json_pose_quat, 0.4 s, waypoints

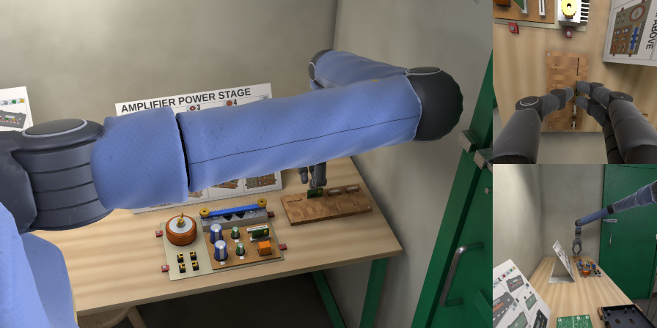R 518 -806 92, 6 1 -100, 100 -4 6, 3, tips 0 -13 176, 15 12 178, -15 12 178. Base. Camera -591 -313 1180, 73 -21 -65, -27 -96 -1
{"arm": {"position": [0.518, -0.806, 0.092], "rotation": [0.017, 0.722, 0.691, 0.028], "gripper": 0.003, "thumb": [0.000, -0.013, 0.176], "index": [0.015, 0.012, 0.178], "middle": [-0.015, 0.012, 0.178]}, "base": [0.000, 0.000, 0.000]}

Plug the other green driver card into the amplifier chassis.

{"arm": {"position": [0.526, -0.821, 0.080], "rotation": [0.021, 0.723, 0.690, 0.024], "gripper": 0.004, "thumb": [0.000, -0.014, 0.176]}}
